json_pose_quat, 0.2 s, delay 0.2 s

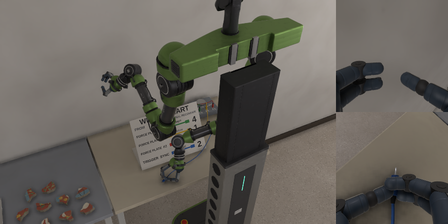R 155 259 10, -7 73 -68, 76 48 43, 0, tips 0 -7 126, 12 0 126, -12 12 131. L 622 389 432, 83 43 -35, -55 55 -63, 22, tips 0 20 129, 12 -19 131, -12 -19 130. Base. Camera -890 757 1487, 68 -35 -65, -48 -88 -3
{"right": {"position": [0.155, 0.259, 0.010], "rotation": [0.199, -0.373, -0.837, -0.348], "gripper": 0.000, "thumb": [0.000, -0.007, 0.126], "index": [0.012, 0.000, 0.126], "middle": [-0.012, 0.012, 0.131]}, "left": {"position": [0.622, 0.389, 0.432], "rotation": [0.564, -0.470, 0.675, -0.076], "gripper": 0.022, "thumb": [0.000, 0.020, 0.129], "index": [0.012, -0.019, 0.131], "middle": [-0.012, -0.019, 0.130]}, "base": [0.000, 0.000, 0.000]}

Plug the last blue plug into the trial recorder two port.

{"right": {"position": [0.155, 0.259, 0.034], "thumb": [0.000, -0.002, 0.126], "index": [0.012, 0.001, 0.127], "middle": [-0.012, 0.000, 0.125]}, "left": {"thumb": [0.000, 0.021, 0.130], "middle": [-0.012, -0.020, 0.130]}}
